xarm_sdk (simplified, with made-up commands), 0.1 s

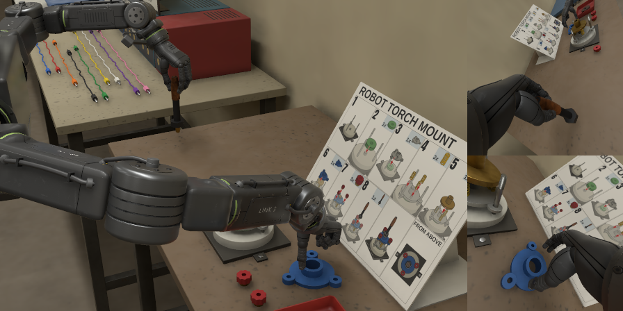R 615 -221 51, 0 1 -100, 78 63 0, 64, tips 12 1 105, 20 78 105, 6 77 105, -9 34 55, -18 33 50. L 463 360 190, 0 0 -100, -76 65 0, 15, tips 14 -24 105, 18 -53 106, 4 -50 105, -10 -45 102, -23 -46 92. Base. Camera 260 -1041 715, 22 86 -46, 97 -25 -2
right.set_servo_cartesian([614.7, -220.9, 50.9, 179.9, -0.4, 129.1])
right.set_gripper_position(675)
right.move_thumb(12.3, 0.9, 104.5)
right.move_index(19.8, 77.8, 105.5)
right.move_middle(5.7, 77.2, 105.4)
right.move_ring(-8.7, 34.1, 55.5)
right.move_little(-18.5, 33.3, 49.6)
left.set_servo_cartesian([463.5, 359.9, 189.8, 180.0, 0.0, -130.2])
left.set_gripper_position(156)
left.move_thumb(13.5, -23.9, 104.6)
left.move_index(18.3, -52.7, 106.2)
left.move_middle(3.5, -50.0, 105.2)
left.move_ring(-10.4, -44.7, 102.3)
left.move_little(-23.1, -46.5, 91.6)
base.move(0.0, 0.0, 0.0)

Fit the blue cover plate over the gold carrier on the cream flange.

right.set_servo_cartesian([615.8, -222.5, 42.0, 179.7, -0.1, 129.1])
right.set_gripper_position(674)
right.move_thumb(12.4, 1.0, 104.5)
right.move_index(19.8, 78.0, 105.5)
right.move_middle(5.7, 76.7, 105.3)
right.move_little(-18.1, 33.4, 49.0)
left.set_servo_cartesian([463.3, 359.9, 190.5, 180.0, 0.0, -130.2])
left.set_gripper_position(0)
left.move_thumb(15.9, -38.6, 100.5)
left.move_index(17.1, -39.2, 101.7)
left.move_middle(3.0, -48.3, 104.4)
left.move_ring(-10.4, -44.6, 102.3)
left.move_little(-23.0, -46.5, 91.6)
base.move(-0.1, 0.0, 0.0)
